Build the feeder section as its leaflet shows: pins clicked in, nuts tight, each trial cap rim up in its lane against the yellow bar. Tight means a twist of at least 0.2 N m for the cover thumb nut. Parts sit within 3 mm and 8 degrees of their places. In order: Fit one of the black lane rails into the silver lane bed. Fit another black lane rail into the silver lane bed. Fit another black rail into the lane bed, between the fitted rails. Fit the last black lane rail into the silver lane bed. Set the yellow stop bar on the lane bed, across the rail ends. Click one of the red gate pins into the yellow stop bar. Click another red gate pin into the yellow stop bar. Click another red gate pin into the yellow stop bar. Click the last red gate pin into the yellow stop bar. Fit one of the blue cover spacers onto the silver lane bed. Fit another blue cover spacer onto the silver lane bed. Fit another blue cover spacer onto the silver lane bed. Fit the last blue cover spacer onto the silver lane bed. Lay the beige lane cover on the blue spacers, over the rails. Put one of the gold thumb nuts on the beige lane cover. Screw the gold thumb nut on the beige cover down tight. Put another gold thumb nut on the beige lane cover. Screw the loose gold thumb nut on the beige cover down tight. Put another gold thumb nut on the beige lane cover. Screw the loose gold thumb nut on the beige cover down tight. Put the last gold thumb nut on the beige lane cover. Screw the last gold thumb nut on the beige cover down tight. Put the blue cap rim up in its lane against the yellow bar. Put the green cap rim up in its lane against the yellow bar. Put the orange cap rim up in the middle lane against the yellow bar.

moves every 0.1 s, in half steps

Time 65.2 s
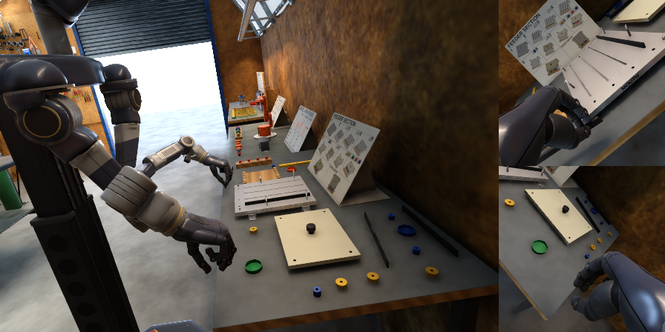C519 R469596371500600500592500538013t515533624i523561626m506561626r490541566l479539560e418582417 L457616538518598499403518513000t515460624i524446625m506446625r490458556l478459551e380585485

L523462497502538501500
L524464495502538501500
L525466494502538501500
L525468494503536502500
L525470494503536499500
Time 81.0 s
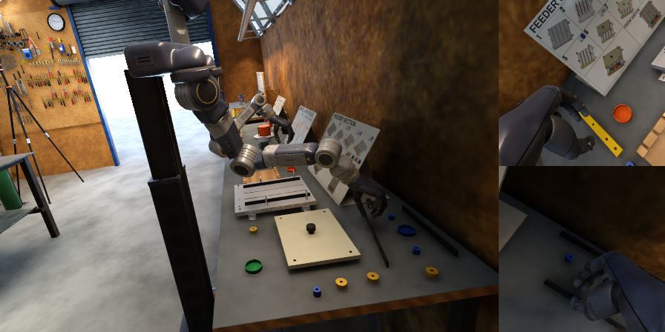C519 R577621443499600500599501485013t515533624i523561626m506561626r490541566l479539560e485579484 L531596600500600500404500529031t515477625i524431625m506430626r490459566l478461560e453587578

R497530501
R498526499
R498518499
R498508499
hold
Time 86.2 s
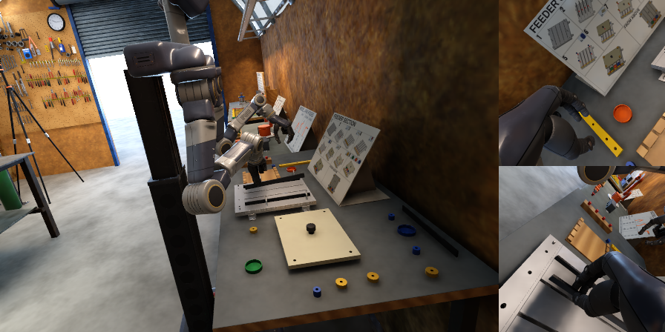C519 R492615519509599506493495600000t515539624i524553625m507553625r489543556l478542551e458581423 L531596600500600500404500529031t515477625i524431625m506430626r490459566l478461560e453587578

R495506501
hold
hold
hold
R496500495
R495502492498500499500
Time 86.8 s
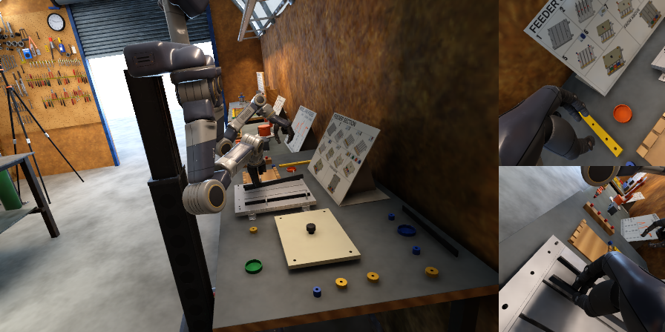C519 R492616519509599506492495600000t515539624i524553625m507553625r489543556l478542551e458581422 L531596600500600500404500529031t515477625i524431625m506430626r490459566l478461560e453587578

R497504494
hold
hold
R498500499
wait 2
R497502498501500503500
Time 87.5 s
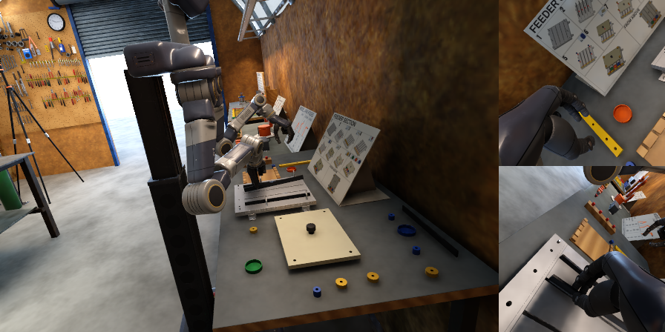C519 R491617518509599505492495600000t515539624i524553625m507553625r489543556l478542551e458581422 L531596600500600500404500529031t515477625i524431625m506430626r490459566l478461560e453587578

hold
R497504498
R498504499
R498506499
R498506499
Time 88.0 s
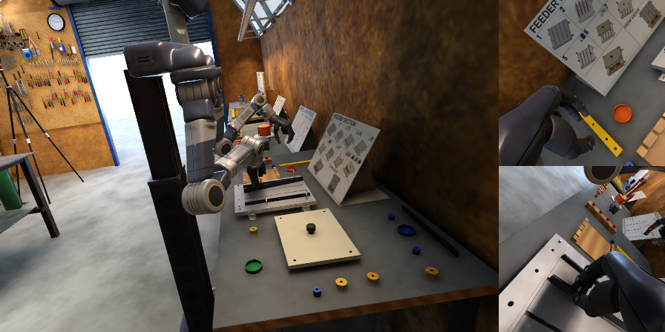C519 R491618518508600506492495600000t515539624i524553625m507553625r489543556l478542551e458580421 L531596600500600500404500529031t515477625i524431625m506430626r490459566l478461560e453587578

R498504499
R497502501
R496502500
R496502495
R496502495501500503500
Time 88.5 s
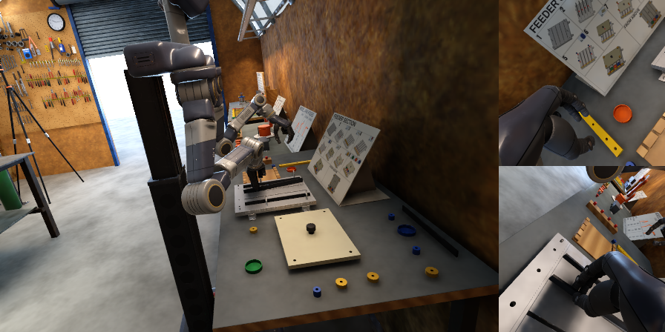C519 R491619518508600506492495600000t515539624i524553625m507553625r489543556l478542551e458580421 L531596600500600500404500529031t515477625i524431625m506430626r490459566l478461560e453587578

R496504500500500504500
R497504501499500506500
R498504499500500507500
R498504499500500507500
R498504499499500506500
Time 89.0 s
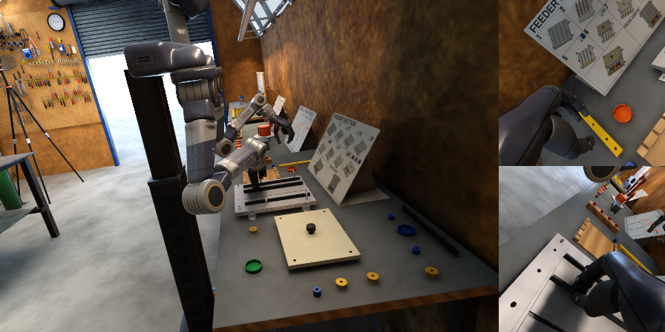C519 R491621518502600506492494600000t515539624i524553625m507553625r489543556l478542551e458581422 L531597600500600500404500529031t515477625i524431625m506430626r490459566l478461560e453587578

R498504499500498504500t503514495i499493497m499492497
R498502499500498504500
hold
hold
hold
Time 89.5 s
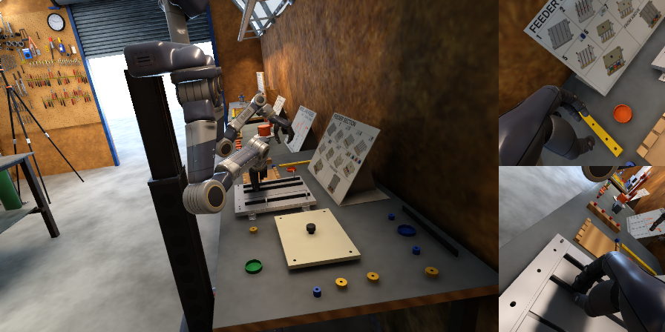C519 R491621518499600505492495599000t516539624i524553625m507553625r489543556l478542551e458582424 L531596600500600500404500529031t515477625i524431625m506430626r490459566l478461560e453587578

Rt501508498i499497499m499496498
Rt501500500i499500500m500499500
Rt500499500i500502500m500502500
Rt500498500i500503500m500503500
Rt500497500i501504500m500504500
